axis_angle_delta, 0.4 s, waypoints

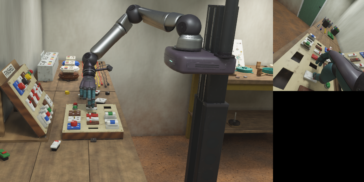R 501 -27 75, 1 13 -99, 6 99 13, 30, tips 15 24 125, 23 69 126, 6 69 126, -10 40 66, -22 39 59. Base. Camera 550 1355 559, -18 -94 -28, -98 17 6

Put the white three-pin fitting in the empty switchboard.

position: -0.8 -3.2 1.4; rotation: -0.31 -0.01 -0.95 2.1; gripper: 7.0; thumb: 0.0 -2.1 0.0; index: 0.0 2.2 0.0; middle: 0.0 2.2 0.0; ring: 0.0 0.0 0.0; little: 0.0 0.0 0.0
base: 0.0 0.0 0.0
